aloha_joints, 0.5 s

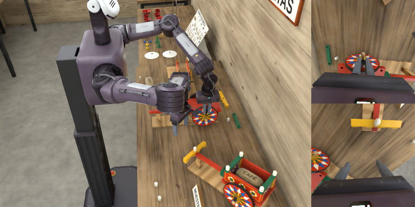R joints 105 39 -117 122 -69 1 31, 381 -143 149, 0 0 -100, -65 -76 0, 80. L joints 103 -3 -123 70 -62 23 -105, 531 -22 141, 0 1 -100, -100 -1 0, 11. Torso joints 801. Base. Camera 252 -1208 1153, 1 79 -62, 100 -6 -5
[1.792, -0.046, -2.147, 1.224, -1.084, 0.396, -1.828, 0.10, 1.836, 0.682, -2.050, 2.129, -1.200, 0.010, 0.543, 0.73, 0.801, 0.000, 0.000, 0.000]

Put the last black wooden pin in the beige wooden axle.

[1.773, -0.043, -2.159, 1.227, -1.065, 0.372, -1.832, 0.00, 1.836, 0.682, -2.050, 2.129, -1.200, 0.010, 0.543, 0.73, 0.801, 0.000, 0.000, 0.000]
